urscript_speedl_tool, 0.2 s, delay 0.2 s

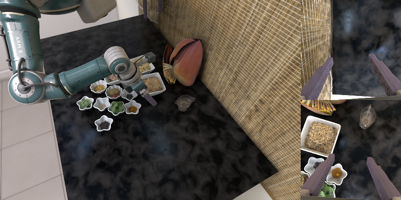R -6 537 414, 35 91 20, 48 1 -88, 72. L 14 499 925, 1 100 -1, -82 0 -57, 80. Camera 664, 0 81 59, 100 0 0

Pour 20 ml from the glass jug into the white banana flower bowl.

speedl(in_tool([0.132, 0.034, 0.115, -0.12, 0.43, 0.19]), a=5) # right
rq_move(26) # right
speedl(in_tool([0.000, 0.000, 0.000, 0.00, 0.00, 0.00]), a=5) # left
rq_move(0) # left
